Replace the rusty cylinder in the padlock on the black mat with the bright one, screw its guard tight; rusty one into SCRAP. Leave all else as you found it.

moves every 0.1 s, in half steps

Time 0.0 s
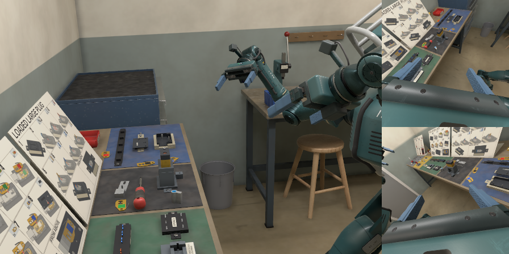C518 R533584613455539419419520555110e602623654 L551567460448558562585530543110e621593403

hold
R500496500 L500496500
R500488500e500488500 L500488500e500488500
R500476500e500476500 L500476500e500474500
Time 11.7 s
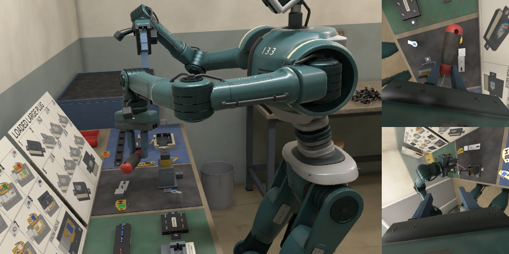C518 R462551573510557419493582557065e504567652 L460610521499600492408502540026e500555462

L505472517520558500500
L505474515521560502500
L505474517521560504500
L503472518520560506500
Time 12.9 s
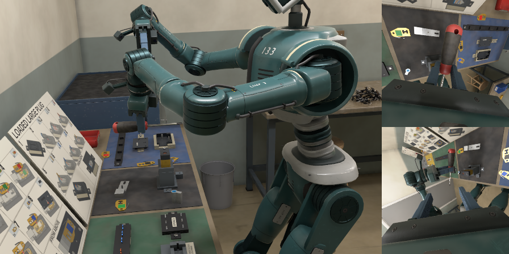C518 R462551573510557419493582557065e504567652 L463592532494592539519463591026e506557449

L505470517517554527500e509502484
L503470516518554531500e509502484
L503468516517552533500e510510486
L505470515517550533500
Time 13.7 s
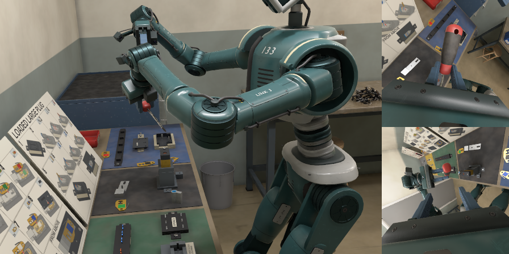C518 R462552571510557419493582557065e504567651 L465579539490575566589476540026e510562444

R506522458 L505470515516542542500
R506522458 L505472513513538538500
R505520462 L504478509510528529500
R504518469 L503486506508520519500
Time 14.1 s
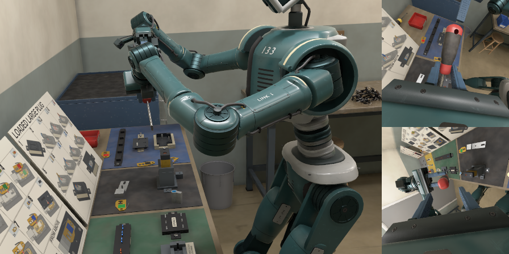C518 R464557563510557419493582557065e503570649 L466574542490566574599497515026e511566443

R501510482 L501492504504510509500
hold
hold
L500500500500500500500
hold
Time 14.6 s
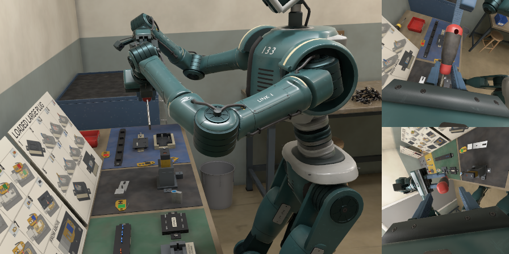C518 R464558561510557419493582557065e502571648 L466574542491565575599500512026e511566443

hold
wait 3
R496508480504500499500
R494518460508500499500
R497528450
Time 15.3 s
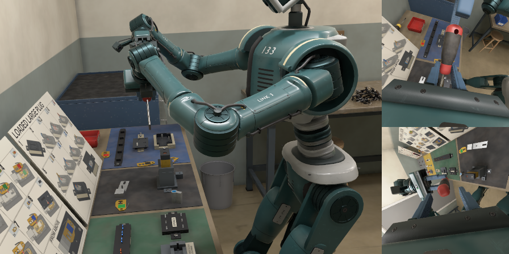C518 R463560557510560420493580559065e500570645 L466574542491565575599500512026e511566443

R501532451504500501500
R505532460
R504524469500500500500 L502500500
R503514483
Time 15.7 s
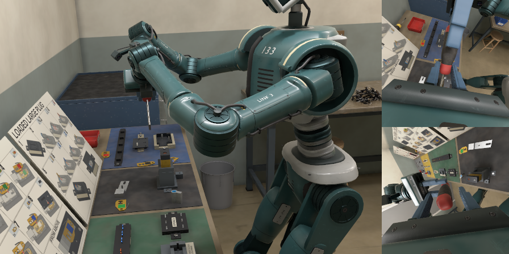C518 R464566548510561421493579561065e498573641 L466574542491565575599500512026e511566443

R501504494 L500500500
hold
R500500500500500500460
R500500500500500500460
R500500500500500500460
hold
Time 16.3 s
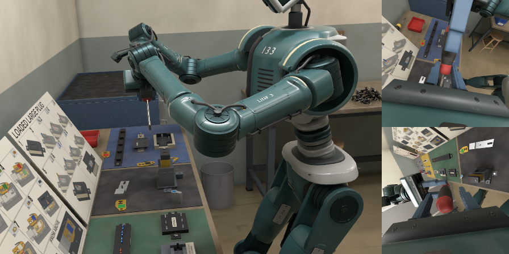C518 R464566547510561421493579560064e498573641 L466574542491565575599500512026e511566443

hold
R500500500500500500460
R500500500500500500460
R500500500500500500460
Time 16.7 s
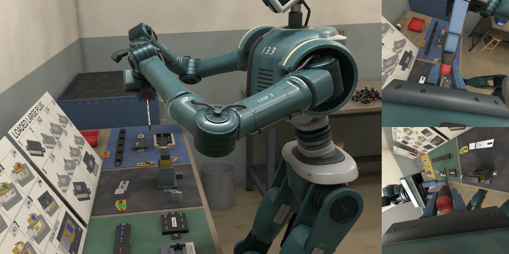C518 R464566547510561421493579560030e498573641 L466574542491565575599500512026e511566443

R500500500500500500467
hold
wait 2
L500500500500500500526
hold
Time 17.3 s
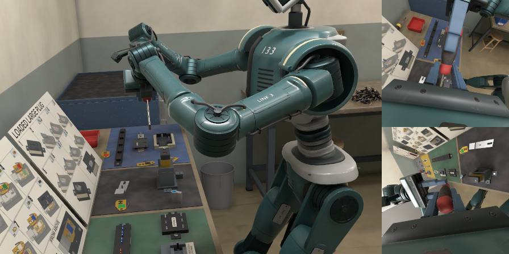C518 R464566548510561421493579560029e498573641 L466574542491565575599500512033e511566443

hold
hold
hold
hold
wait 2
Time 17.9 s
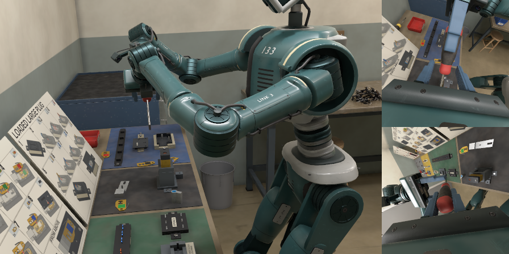C518 R464567547510561421493579560029e498573641 L466574542491565575599500512052e511566443

L503486483500500500504
L505470462500500500513
L511464439502500502500
R502500500502500502500 L516472424504500501505
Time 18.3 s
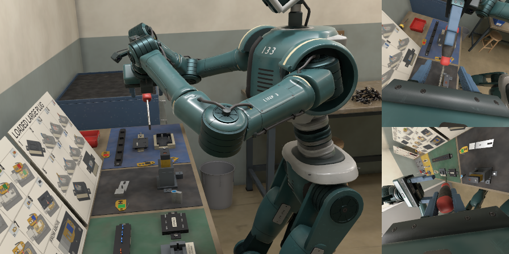C518 R464566548510561421493579560029e498573641 L467569535491565576599500512065e514565438

R506502497509496506500 L523508418506500501500
R509504494521490512500 L529550427510502500504
R516506489534482518500 L529578439510500500500
R518506486543478522500 L527590458509500502500
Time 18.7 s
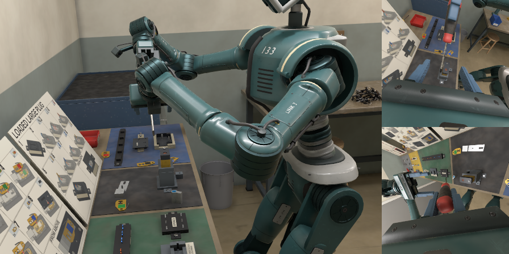C518 R466568546510576435479565573029e494568637 L474579518490559580599500512073e528572426

R520506488547474524500 L523598481
R522508490549472523500 L520602500502500500504
R522506490549470521500e470432440 L515598513
R522504488550468519500e477414445 L514590518e517530503
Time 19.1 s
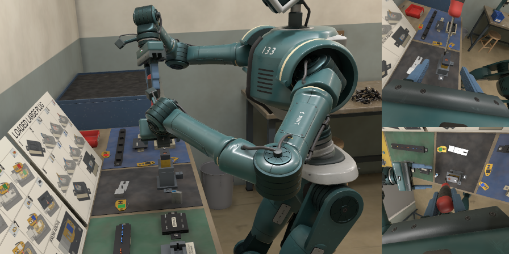C518 R471569543506595469453530583029e487556625 L478600519490557581599500512077e538580423

R520502490548470515500e486406450 L511568514e509520504
R519500490541474513500e495414452 L507544507
R513500493530480509500e501434463 L503522504
R509500496522486506500e503452475 L500508502
